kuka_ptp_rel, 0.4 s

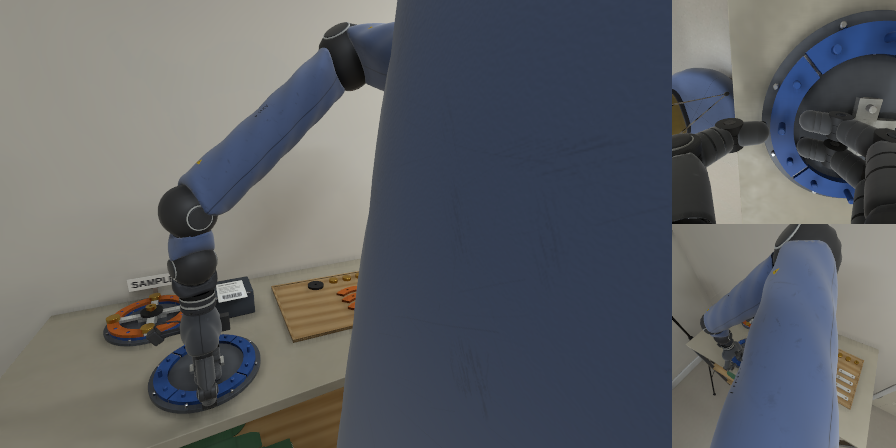R joints 104 -6 -128 102 -48 6 -157, 610 183 25, -1 1 -100, 99 -14 -1, 28, tips 0 -26 159, 15 24 160, -15 25 161. Torso joints 821. Base. Camera 64 229 491, 82 -51 -26, -53 -85 -1

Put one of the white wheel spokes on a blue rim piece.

PTP_REL {A1 3.07, A2 6.02, A3 2.03, A4 5.72, A5 -2.32, A6 -0.12, A7 13.77}
GRIP(27.6)
